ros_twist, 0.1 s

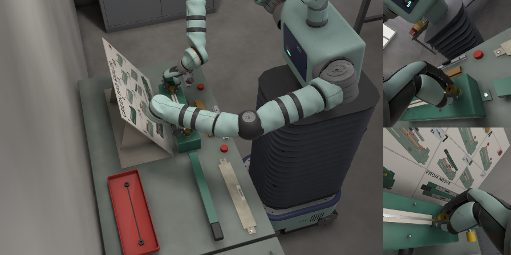R 529 -147 90, 0 0 -100, 83 -55 0, 15, tips 14 26 105, 18 53 106, 3 53 106. L 528 76 90, 0 0 -100, 89 45 0, 15, tips 14 -25 104, 18 -54 105, 3 -52 105. Base. Camera 744 1012 1245, -16 -63 -76, -96 27 -3

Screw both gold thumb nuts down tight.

right_twist: {linear: {x: -0.003, y: 0.002, z: -0.007}, angular: {x: 0.01, y: -0.02, z: 2.17}}
right_gripper: {position: 0.017}
right_thumb: {thumb_x: 0.000, thumb_y: -0.012, thumb_z: 0.001}
right_index: {index_x: 0.000, index_y: 0.000, index_z: 0.000}
right_middle: {middle_x: 0.000, middle_y: 0.000, middle_z: 0.000}
left_twist: {linear: {x: -0.006, y: 0.002, z: -0.007}, angular: {x: -0.03, y: -0.03, z: 2.11}}
left_gripper: {position: 0.017}
left_thumb: {thumb_x: -0.001, thumb_y: 0.012, thumb_z: 0.002}
left_index: {index_x: 0.000, index_y: 0.000, index_z: 0.000}
left_middle: {middle_x: 0.000, middle_y: 0.000, middle_z: 0.000}
cmd_vel: {linear: {x: 0.000, y: 0.000}, angular: {z: 0.00}}
